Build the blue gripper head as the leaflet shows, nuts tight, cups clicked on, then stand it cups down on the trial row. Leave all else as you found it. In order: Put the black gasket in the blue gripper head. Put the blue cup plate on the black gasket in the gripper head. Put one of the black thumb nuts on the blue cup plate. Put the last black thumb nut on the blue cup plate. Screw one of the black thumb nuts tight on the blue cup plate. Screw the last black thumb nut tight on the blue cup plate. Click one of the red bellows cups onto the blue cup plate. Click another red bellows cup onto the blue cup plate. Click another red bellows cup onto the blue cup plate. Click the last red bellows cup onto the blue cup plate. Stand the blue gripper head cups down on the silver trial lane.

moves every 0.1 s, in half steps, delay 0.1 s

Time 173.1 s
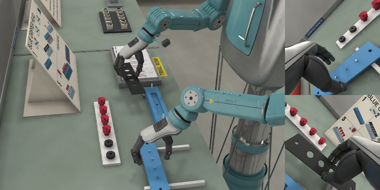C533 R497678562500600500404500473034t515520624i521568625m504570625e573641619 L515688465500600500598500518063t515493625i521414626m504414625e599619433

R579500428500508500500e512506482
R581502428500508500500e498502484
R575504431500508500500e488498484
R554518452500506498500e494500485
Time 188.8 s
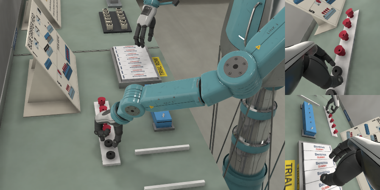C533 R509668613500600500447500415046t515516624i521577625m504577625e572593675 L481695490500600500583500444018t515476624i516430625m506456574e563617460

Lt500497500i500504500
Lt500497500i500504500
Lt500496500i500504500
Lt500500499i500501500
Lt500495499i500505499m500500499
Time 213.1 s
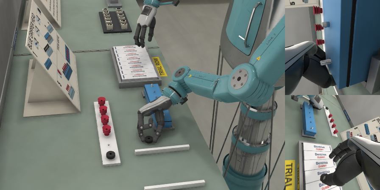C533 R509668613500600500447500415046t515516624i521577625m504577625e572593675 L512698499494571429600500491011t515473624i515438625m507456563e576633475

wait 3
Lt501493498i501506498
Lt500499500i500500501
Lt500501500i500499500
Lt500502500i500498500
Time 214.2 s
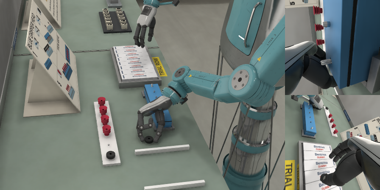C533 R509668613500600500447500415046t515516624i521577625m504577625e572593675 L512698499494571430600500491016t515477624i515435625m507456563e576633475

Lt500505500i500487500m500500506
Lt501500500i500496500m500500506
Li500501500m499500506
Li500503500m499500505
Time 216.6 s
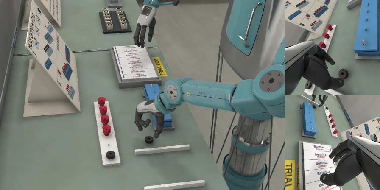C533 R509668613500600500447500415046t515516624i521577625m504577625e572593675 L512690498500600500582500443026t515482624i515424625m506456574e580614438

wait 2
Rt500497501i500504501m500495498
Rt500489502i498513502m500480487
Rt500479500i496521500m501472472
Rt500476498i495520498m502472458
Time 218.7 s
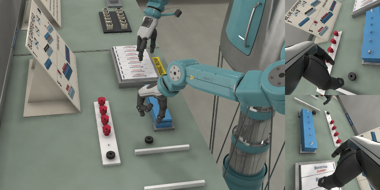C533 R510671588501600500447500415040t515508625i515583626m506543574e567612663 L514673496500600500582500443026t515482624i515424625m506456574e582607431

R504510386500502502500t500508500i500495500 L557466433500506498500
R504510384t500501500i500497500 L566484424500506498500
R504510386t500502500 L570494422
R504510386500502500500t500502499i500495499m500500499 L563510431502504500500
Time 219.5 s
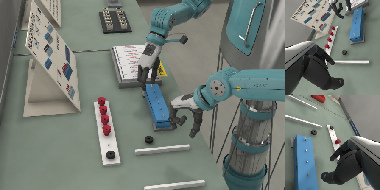C533 R511676540501600500445501417023t515520624i515572625m506544574e557634624 L535668471500600500579500439026t515482624i515424625m506456574e606590416

R504510386498502502500
R504510386
R505512388500502500500
R504522398500502500500e491480408
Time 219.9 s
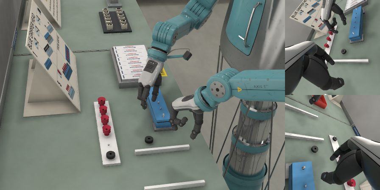C533 R512678516500600500444500417024t515520625i515573625m506543574e555635602 L535668471500600500579500439026t515482624i515424625m506456574e606590416

R504536415e482472428
R502550445e476472455
R498556474e479478477
R497542494e487488492
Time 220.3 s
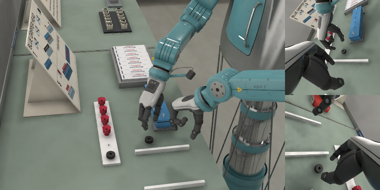C533 R513685498500600501443501418024t515520625i515573625m506543574e552629586 L535668471500600500579500439026t515482624i515424625m506456574e606590416

hold
hold
hold
hold
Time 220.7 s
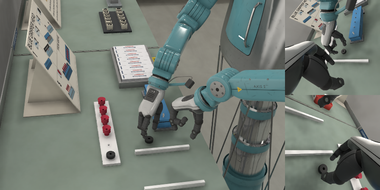C533 R513690498500600500443500418024t515520625i515573625m506543574e550628585 L535668471500600500579500439026t515482624i515424625m506456574e606590416

R500514500e496496499
R500526500e491492495
R500528500e491492495
R498522500t500504500i500498500e493494495
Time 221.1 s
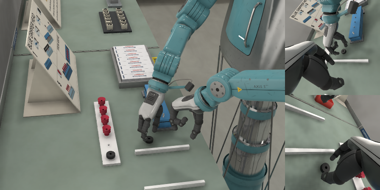C533 R513693498500600500443500418024t515520625i515573625m506543574e549627584 L535668471500600500579500439026t515482624i515424625m506456574e606590416

R500520500t500506500i500495500e497494494
R500518500e497494494
R500512500t500505500i500495500e495494497
Rt500505500i500495500e492494499
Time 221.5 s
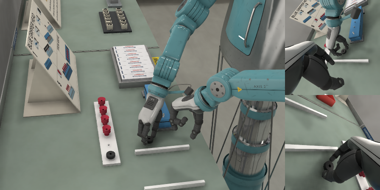C533 R513697498500600500443500418016t515525625i516569625m506543574e548626583 L535668471500600500579500439026t515482624i515424625m506456574e606590416

Rt500505500i500495500
Rt500505500i500495500
Rt500503499i500497499e494494501
Rt500508497i501492497m500500497
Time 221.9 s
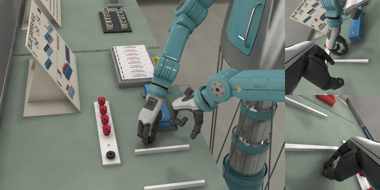C533 R513697498500600500443500418012t515528625i515567626m506543574e547625583 L535668471500600500579500439026t515482624i515424625m506456574e606590416

Rt501512496i502487496
Rt501513496m500500497
Rm500500497
R500482500m500500497
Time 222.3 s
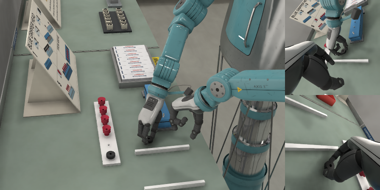C533 R513698498500600500443500418010t515529624i516565625m506544571e546624583 L535668471500600500579500439026t515482624i515424625m506456574e606590416

R500452502m500500497e475488524
R500430512
R500426528m500500497
R503436552500498500500
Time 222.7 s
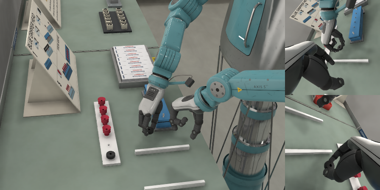C533 R513687499500600500443500418010t515530624i516566625m506544568e542623587 L535668471500600500579500439026t515482624i515424625m506456574e606590416

R503452580500496500500
R504472600502494498500m500500497
R505488610502494498500e491488612
R506498614500494498500e500484613
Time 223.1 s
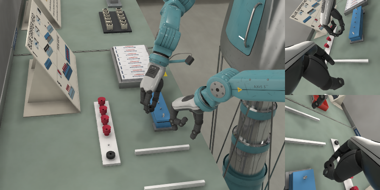C533 R513678516500600500446500416010t515530624i516566625m506544565e538622606 L535668471500600500579500439026t515482624i515424625m506456574e606590416

R506502614500494500500m500501498e508482612
R506504614502494500500
R504502615502492498500
R504500615500494498500
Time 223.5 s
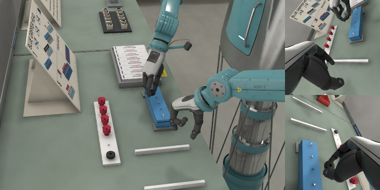C533 R515678540499600500449500414010t515530624i516566625m506545562e540618629 L535668471500600500579500439026t515482624i515424625m506456574e606590416

R506500612500494500500
R505510596
R504524570502496498500
R502528540
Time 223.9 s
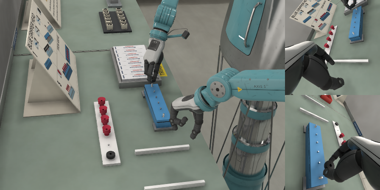C533 R516679561499600500453500412010t515530624i516566625m506545562e546611648 L535668471500600500579500439026t515482624i515424625m506456574e606590416

R499516518
R501504504500500500500
hold
hold
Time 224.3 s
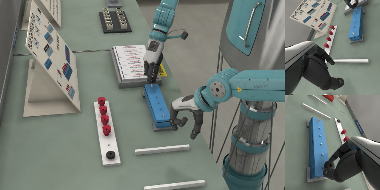C533 R516682565500600500454500411010t515530624i516566625m506545562e547610651 L535668471500600500579500439026t515482624i515424625m506456574e606590416

hold
R500504498
R500508500
R500510500
R498510500
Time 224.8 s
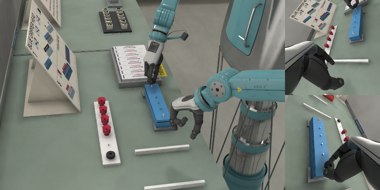C533 R516683565500600500453500411010t515530624i516566625m506545562e548610651 L535668471500600500579500439026t515482624i515424625m506456574e606590416

R500512500
R500512500
R500512500
R500510500
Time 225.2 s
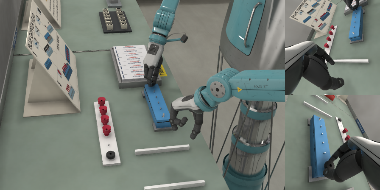C533 R516686565500600500453500411010t515530624i516566625m506545562e548611651 L535668471500600500579500439026t515482624i515424625m506456574e606590416

R500506500
hold
hold
Rt502512497 L458510504500484500500t500499500i500501500
L416518508500470500500t500495499i500505499m500500499
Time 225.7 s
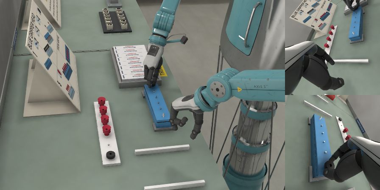C533 R516687565500600500453500411011t515529624i516565625m506545562e548612650 L535668471500600500580499440026t515482624i515424625m506456574e606590416

L395522513500462500500t500498500i500502500m501500500e432552534
L394522511500462502500t500497500i500503500e431550540
L396522510500462502500t501493499i501506499m500500498e432550546
L396520510498460502500t500501500i500500501m500500501e433550554
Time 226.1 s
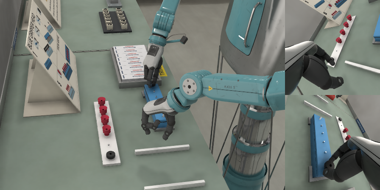C533 R516687565500600500454500411011t516529624i516565625m506545562e548612650 L514673473501600500593500462022t515478624i515427625m507456574e593600422

R500502500 L394520511498460502500i500498500
L396522510498462502500
L408530509498464502500
L422538509500468502500
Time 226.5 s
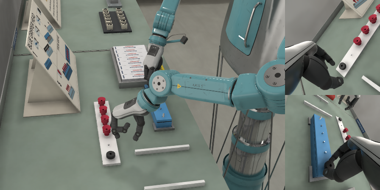C533 R516687565500600500454500411011t516529624i516565625m506545562e548612650 L493678475501600500599500489022t515479624i516427625m507456574e579609435

L450548505500480502500
L474548502
L492534499
L498514500498500500500
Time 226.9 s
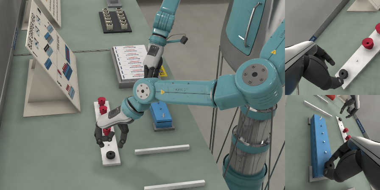C533 R516687565500600500454500411011t516529624i516565625m506545562e548612650 L484687476500600501600500501023t515479624i516426625m507456574e571615446

hold
hold
hold
L500512498
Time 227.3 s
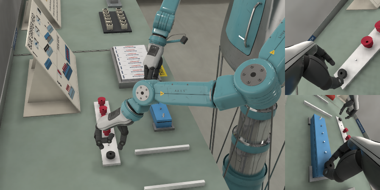C533 R516687565500600500454500411011t516529624i516565625m506545562e548612650 L484688476500600500600500501023t515479624i516426625m507456574e571616447

L500524498
L500526500
L500522502t500497500i499501500
L500520502t500495500i499503500
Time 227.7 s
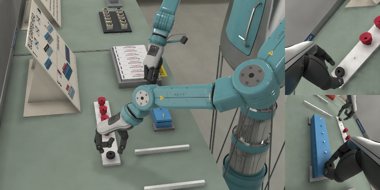C533 R516687565500600500454500411011t516529624i516565625m506545562e548612650 L484692476500600500600500501023t515479624i516426625m507456574e571617449

L500520498i500504500
Lt500496500
L500504500t500496500i500504500
hold
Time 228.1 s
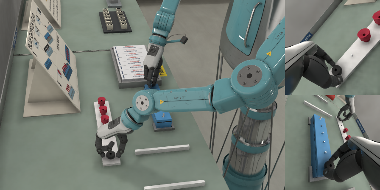C533 R516687565500600500454500411011t516529624i516565625m506545562e548612650 L484695476500600500600500501016t515474624i515430625m507456574e570618451

Lt500497500i500503500
Lt500497500i500504500
Lt500496500
Lt500498500i500501500
Lt501494498i501506498m500500498
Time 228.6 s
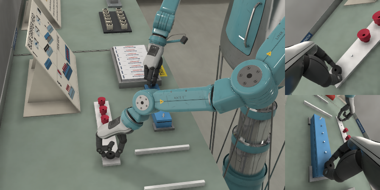C533 R516687565500600500454500411011t516529624i516565625m506545562e548612650 L484695476500600500600500501012t515471624i515433625m507456574e570618451

Lt501489497i502511497m500500497
L500484500t501488497i502512497
L502452502t501488497m500500497e504480471
L510428511i501512497m500500497e509474460
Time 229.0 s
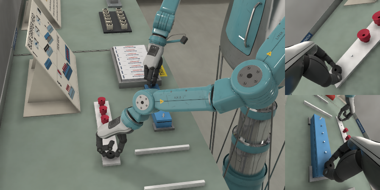C533 R516687565500600500454500411011t516529624i516565625m506545562e548612650 L484694476500600500600500501010t515470624i516434625m507456572e570618451

L523426523m500500497e515480462
L543442545500498500500m500500497e520494473
L561462564500496500500
L575482576m500500497
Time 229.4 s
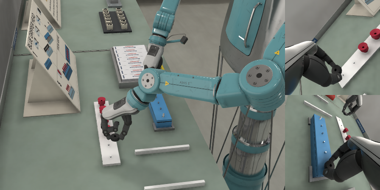C533 R516687565500600500454500411011t516529624i516565625m506545562e548612650 L489680481500600500600500501010t515470624i515434625m507456569e573614443

L578494582500496500500
L578500584500496498500m500500497
L578502584500496498500
L580502584500496500500e514532530
